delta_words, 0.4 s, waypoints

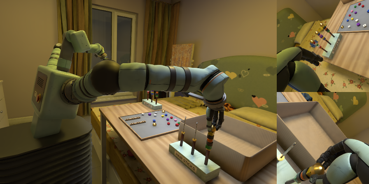R 278 234 485, -1 100 0, 80 0 60, 21, tips 13 22 105, 18 56 105, 3 54 105. L -238 131 1264, 0 100 0, -100 0 -4, 81, tips 13 10 103, 18 -89 104, 3 -90 105. Base. Camera 1209, 1 23 97, 100 -5 0

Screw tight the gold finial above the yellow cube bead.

R down 1 near 1 tipnear 1 cw 22 close 17t501510497i500493498m500496499 L right 0 B500500500
